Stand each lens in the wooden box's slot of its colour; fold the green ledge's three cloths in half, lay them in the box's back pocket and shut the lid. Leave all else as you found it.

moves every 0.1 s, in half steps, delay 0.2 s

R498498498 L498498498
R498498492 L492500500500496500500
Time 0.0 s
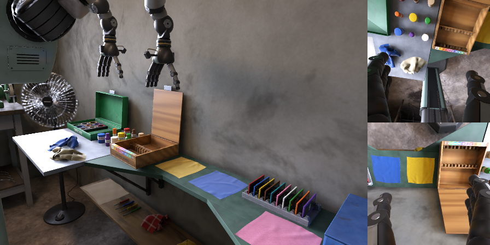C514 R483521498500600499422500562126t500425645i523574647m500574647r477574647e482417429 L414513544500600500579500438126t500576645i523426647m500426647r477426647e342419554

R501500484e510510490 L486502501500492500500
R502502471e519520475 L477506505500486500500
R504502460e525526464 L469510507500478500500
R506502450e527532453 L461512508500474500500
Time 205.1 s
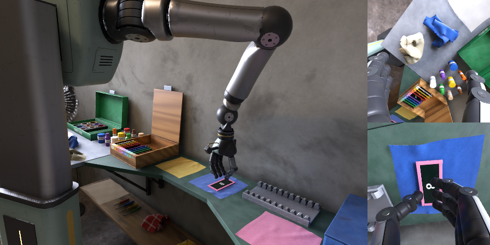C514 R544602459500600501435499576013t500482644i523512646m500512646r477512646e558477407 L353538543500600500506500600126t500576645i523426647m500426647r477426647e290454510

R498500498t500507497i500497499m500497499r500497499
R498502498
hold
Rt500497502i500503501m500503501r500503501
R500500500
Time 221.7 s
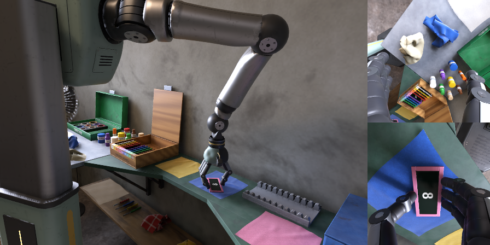C514 R536609457500600500401500489042t500469645i523529646m500529647r477529647e559480413 L353538543500600500506500600126t500576645i523426647m500426647r477426647e290454510

R498500498500476500500
R498500498500478500500t500500499
R498500498500478500500
R498500498502478500500
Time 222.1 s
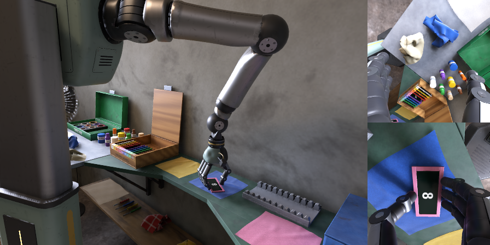C514 R536609457500600500404500472042t500469645i523529647m500529647r477529647e559481413 L353538544500600500506500600126t500576645i523426647m500426647r477426647e290454510

R498500498502478500500
R497500497500478500500i500501500
R497500497500478500500
R498500498500478500500
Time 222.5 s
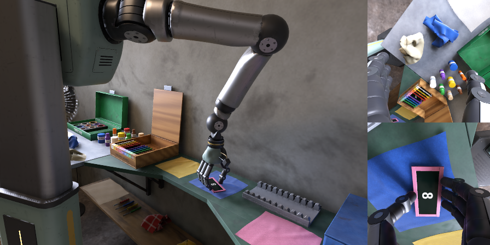C514 R535609457500600500410500456043t500469645i523528647m500529647r477529647e559481412 L353538544500600500506500600126t500576645i523426647m500426647r477426647e290454510

R500500498500478500500
R498500498500478500500
R498500498500478500500t500500501
R498500498502478500500
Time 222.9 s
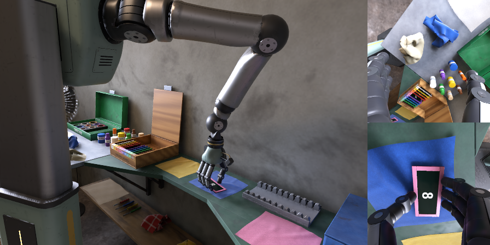C514 R535609457500600500419500442042t500469644i523529647m500529647r477529647e559481413 L353538544500600500506500600126t500576645i523426647m500426647r477426647e290454510

R498500498502482500500
R497500497500484500500
R500500498500488500500
R500500498500494500500
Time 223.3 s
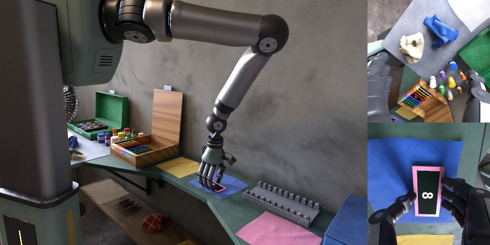C514 R535609457500600501429500430043t500469645i523529647m500529647r477529647e559481412 L353538544500600500506500600126t500576645i523426647m500426647r477426647e290454510

hold
R500500498500498500500
Ri500499500
hold
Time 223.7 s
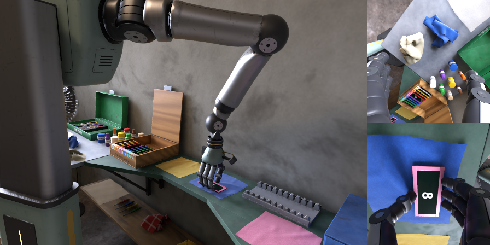C514 R534609457500600500433500426042t500469645i523529647m500529647r477529647e559481412 L353538544500600500506500600126t500576645i523426647m500426647r477426647e290454510

hold
R498500498
R495500497
R492500493
R490500492t500500499
R488500490
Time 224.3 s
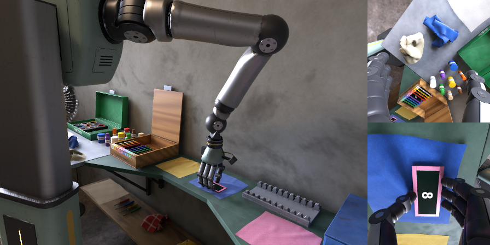C514 R534609456500600500434500425043t500469645i523529647m500529647r477529647e559481413 L353538544500600500506500600126t500576645i523426647m500426647r477426647e290454510

R486500491500498500500
R488500490
R488500490
R486500491
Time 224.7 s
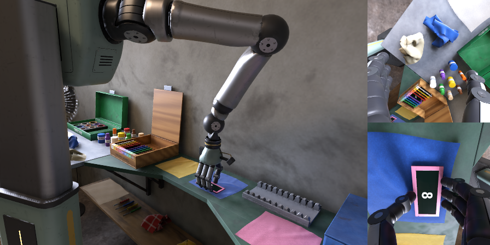C514 R532609455500600500434500425043t500469645i523529647m500529647r477529647e559481412 L353538543500600500506500600126t500576645i523426647m500426647r477426647e290454510

R486500491500498502500t500501500i500501500
R488500490
R488500490
R487500488502498500500
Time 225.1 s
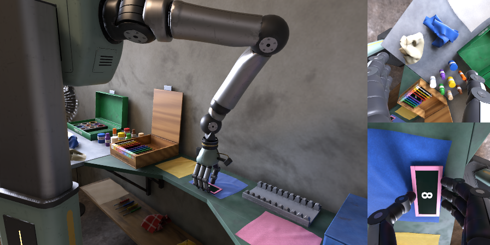C514 R529609453499600500435500424043t500469645i523529647m500529647r477529647e559481412 L353538544500600500506500600126t500576645i523426647m500426647r477426647e290454510

R487500488
R488500490
R488500490t500502501
R486500491500498500500
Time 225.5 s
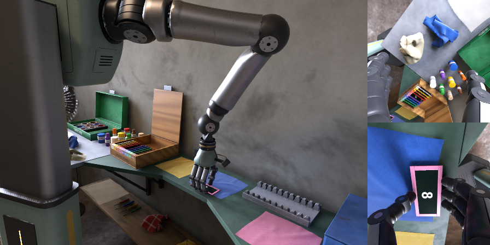C514 R527609451499600501436500423043t500469645i523529647m500529647r477529647e558481410 L353538544500600500506500600126t500576645i523426647m500426647r477426647e290454510

R486500491
R488500490i500499500
R488502490t500501500i500499500
R488502490500498500500
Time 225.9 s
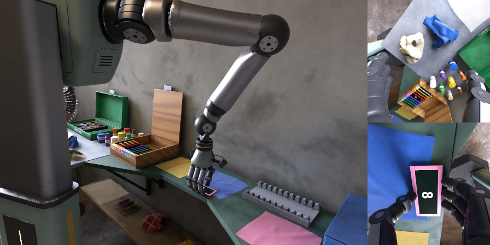C514 R524609450500600501436500423042t500469645i523530647m500529647r477529647e558481410 L353538544500600500506500600126t500576645i523426647m500426647r477426647e290454510

R487502488
R488502490
R490502492
R492502493
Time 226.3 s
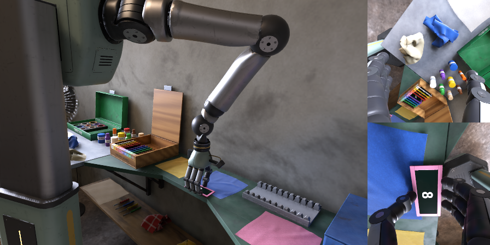C514 R521609448500600501437501422042t500469645i523529647m500529647r477529647e558481410 L353538544500600500506500600126t500576645i523426647m500426647r477426647e290454510

Rt500500499
hold
hold
hold
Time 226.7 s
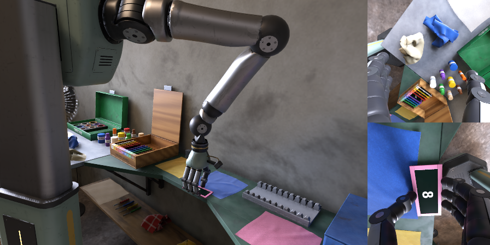C514 R520609447500600501437501422042t500470645i523529647m500529647r477529647e558482410 L353538544500600500506500600126t500576645i523426647m500426647r477426647e290454510

hold
R497500497
R497500497498504500500t500500501
R497500495498506500500
R497500497500508500500
R495500495500510500500
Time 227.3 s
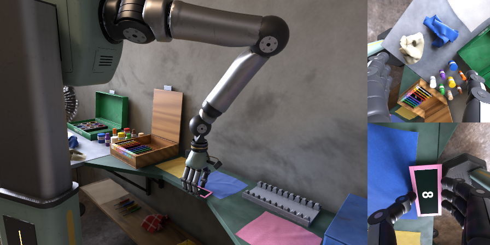C514 R519609447500600500436500423042t500469645i523529647m500529647r477529647e558482410 L353538543500600500506500600126t500576645i523426647m500426647r477426647e290454510

R495500495500510500500
R495502495498508500500
R497502495498508500500
R497500497500508500500
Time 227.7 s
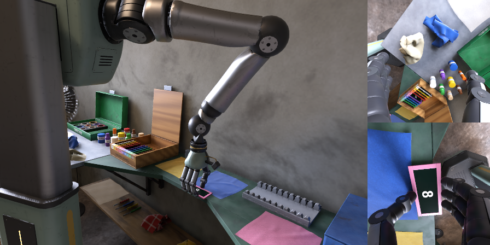C514 R519609446500600500431500428042t500469645i523529647m500529647r477529647e558482410 L353538544500600500506500600126t500576645i523426647m500426647r477426647e290454510

R497500497
hold
hold
R500496498
R500492498
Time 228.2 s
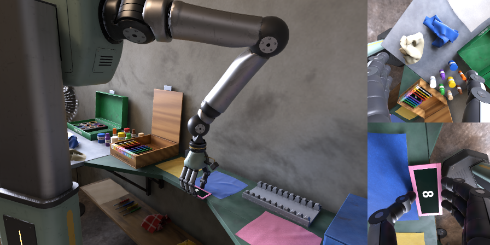C514 R518609446500600500428500431043t500469645i523529647m500529647r477529647e558482410 L353538544500600500506500600126t500576645i523426647m500426647r477426647e290454510

R500486498
R499482496
R497484495503500495500
R492488493509500492500
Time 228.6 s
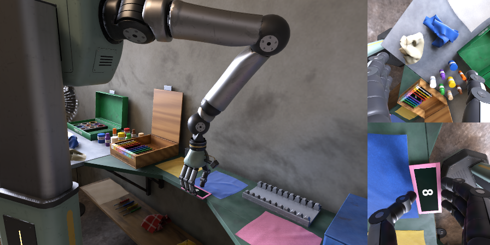C514 R518607445500600500428500431042t500469645i523529647m500529647r477529647e558481409 L353538544500600500506500600126t500576645i523426647m500426647r477426647e290454510

R488492490512500487500
R487494488513500485500
R485496487515498485500
R485498487517498486500
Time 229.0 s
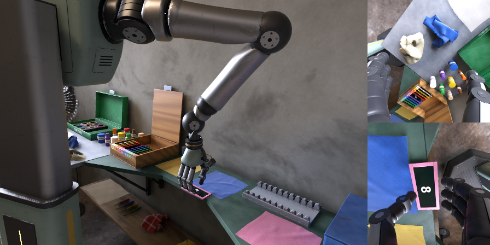C514 R517605444507600506428509431042t500469645i523529647m500529647r477529647e558480406 L353538543500600500506500600126t500576645i523426647m500426647r477426647e290454510

R485500487517498486500
R489500488515498485500e496526499
R490502490515500485500e493546504
R492502491516500486500e488560511
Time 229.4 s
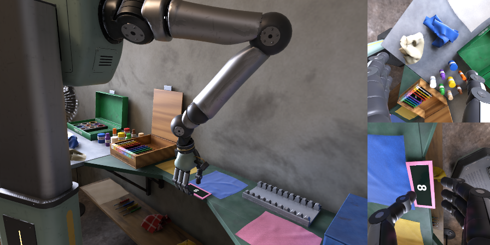C514 R514605442518597518431525432042t500469645i523529647m500529647r477529647e557481403 L353538543500600500506500600126t500576645i523426647m500426647r477426647e290454510

R494504493515500485500e484574514
R497506495517500484500e478586511
R497506495517500484500
R497506497517500484500e462584494
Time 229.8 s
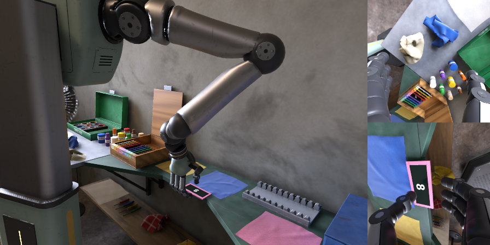C514 R513605441528592527435539435042t500469645i523529647m500529647r477529647e555493405 L353538544500600500506500600126t500576645i523426647m500426647r477426647e290454510

R495506497515500485500e461566470
R495506495512500487500e459546450
R497504497512502489500e460530435
R499504496512502487500e453526424
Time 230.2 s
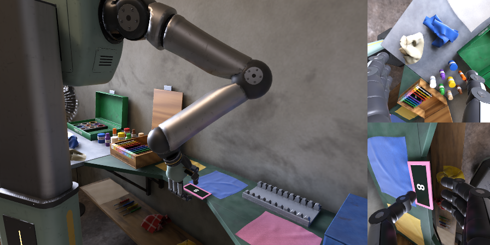C514 R512606440537585537440553440042t500469645i523529647m500529647r477529647e548509403 L353538544500600500506500600126t500576645i523426647m500426647r477426647e290454510

R499506496514500487500e447524423
R499506494515500485500e444522430
R499506494515500485500e440524437
R499506494515500485500e439522445
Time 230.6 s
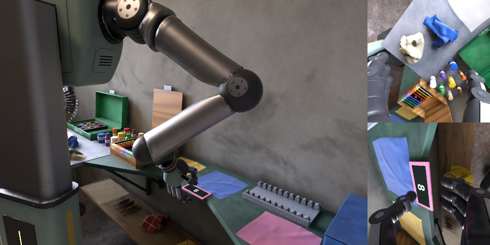C514 R512608440545578544445563446042t500469645i523529647m500529647r477529647e538514387 L352538543500600500506500600126t500576645i523426647m500426647r477426647e290454510

R499506494515500485500e441522455
R497506495515500485500e448520466
R497506495512500487500e455518473
R497504497509500492500
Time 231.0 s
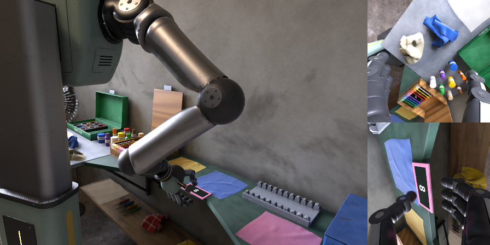C514 R512609440553566552453575453042t500469645i523529647m500529647r477529647e526519375 L352538544500600500506500600126t500576645i523426647m500426647r477426647e290454510

R499502496507500494500e474506485
hold
R500500498502500498500
hold
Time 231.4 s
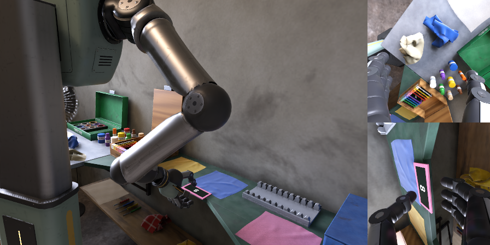C514 R511609439557560556457580458042t500469645i523529647m500529647r477529647e518522371 L352538544500600500506500600126t500576645i523426647m500426647r477426647e290454510

hold
R500500498
hold
hold
R502502498
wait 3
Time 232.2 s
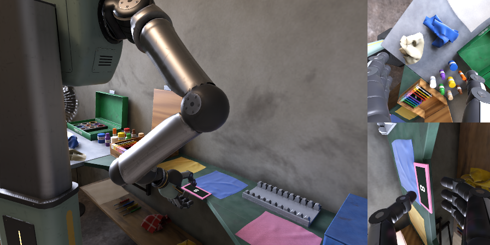C514 R511610439558559557458581459042t500469645i523529647m500529647r477529647e517522370 L352538544500600500506500600126t500576645i523426647m500426647r477426647e290454510

R500500500e497498495
R502500502e494496491
R505502503e492496491
R506504507e494498493
R506504507e495500495
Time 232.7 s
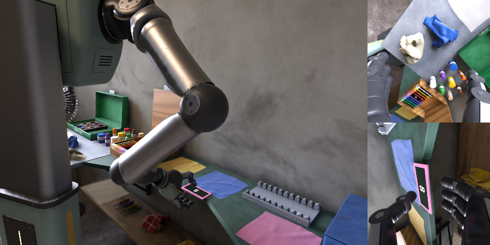C514 R512610439558559557458581458042t500469645i523529647m500529647r477529647e516522369 L352538544500600500506500600126t500576645i523426647m500426647r477426647e290454510

R506504507e495498495
R508502509e494498493
R506504509e494498493
R506504507e492498493
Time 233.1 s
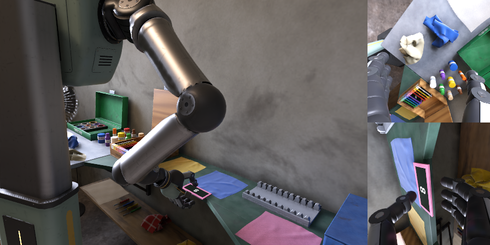C514 R513611441558559557458581459042t500469645i523529647m500529647r477529647e515521368 L352538544500600500506500600126t500576645i523426647m500426647r477426647e290453510

R505502505e492498493
R505502503e494498493
R503502503e494498493
Re495498495
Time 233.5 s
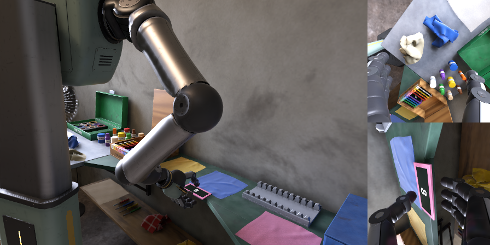C514 R514612443558559557458581459042t500469645i523529647m500529647r477529647e513521367 L352538544500600500506500600126t500576645i523426647m500426647r477426647e290453510

hold
hold
hold
Rt500504500i500497500m500497500r500497500
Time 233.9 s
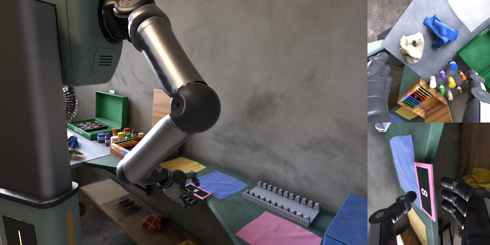C514 R514612444557559557458581459042t500469645i523529647m500529647r477529647e512521366 L352538544500600500506500600126t500576645i523426647m500426647r477426647e290453510

Rt500506500i500495500m500495500r500495500
Ri500495500
Rt500506500i500495500m500495500r500495500
Rt500506500i500495500m500495500r500495500
Rt500506500i500495500m500495500r500495500
Rt500506500i500495500m500495500r500495500
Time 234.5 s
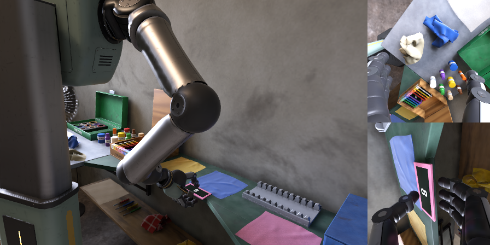C514 R514612444557559557458581459032t500475645i523524647m500524647r477525647e512521366 L352538544500600500506500600126t500576645i523426647m500426647r477426647e290453510

Rt500506500i500495500m500495500r500495500
Rt500506500i500495500m500495500r500495500
Rt500506500i500495500m500495500r500495500
Rt500506500i500495500m500495500r500495500
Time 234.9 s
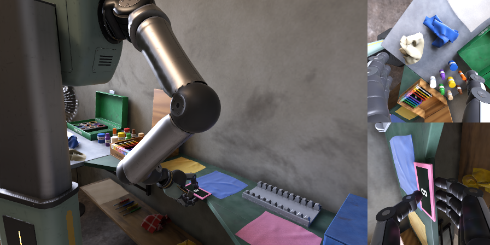C514 R514612444557559557458581459020t500481645i523518647m500519647r477519647e512521366 L352538544500600500506500600126t500576645i523426647m500426647r477426647e290453510

Rt500506500i500495500m500495500r500495500
Rt500506500i500495500m500495500r500495500
Rt500506500i500495500m500495500r500495500
Rt500500499i500499500m500495500r500495500
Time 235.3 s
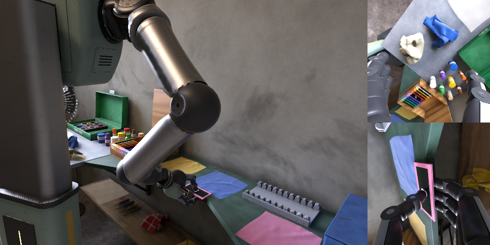C514 R514612444557559557458581459008t500487645i523513647m500513647r477513647e512521366 L352538544500600500506500600126t500576645i523426647m500426647r477426647e290453510

Rt500504498i500498499m500499499r500499499
Rt500507496i500497498m500498498r500498498
Rt500508497r500499499
Rr500498499
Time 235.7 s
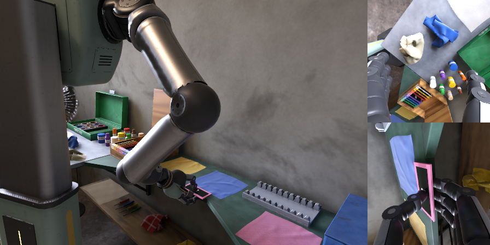C514 R514612444558559557458581459005t500489645i523511647m500511647r477511647e512521366 L352538543500600500506500600126t500576645i523426647m500426647r477426647e290453510

hold
Ri500497499m500497499
Rr500497499
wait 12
R502498498t500509497i500495499m500496499r500496499
R502496500t500509496i500495498r500496498
R502494500
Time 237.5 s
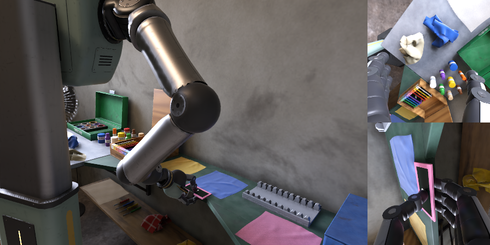C514 R515612444558559557458581459004t500490645i523511647m500511646r477511647e512521366 L352538544500600500506500600126t500576645i523426647m500426647r477426647e290453510

R502490502r500495498
R504488501
R504488501r500496499
R505488503
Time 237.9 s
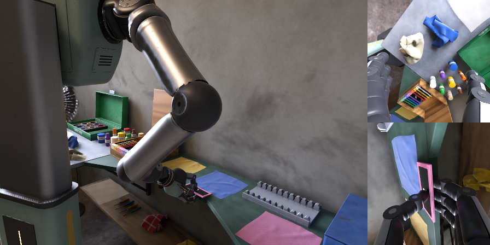C514 R515610444558559557458581459002t500491645i523510646m500510646r477510646e513520366 L352538544500600500506500600126t500576645i523426647m500426647r477426647e290453510

R505486505
R505486505t500507497m500496498r500493497
R505488503
R505488503498500502500
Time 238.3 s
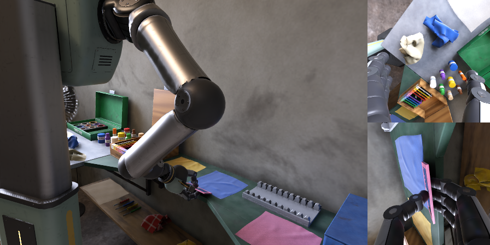C514 R516608445557559557458581458000t500492644i523510646m500510646r477510646e514519366 L352538543500600500506500600126t500576645i523426647m500426647r477426647e290453510

R505486503497498505500
R504486501495498505500m500497499r500497499
R502488502495500505500
R503488503495500505500
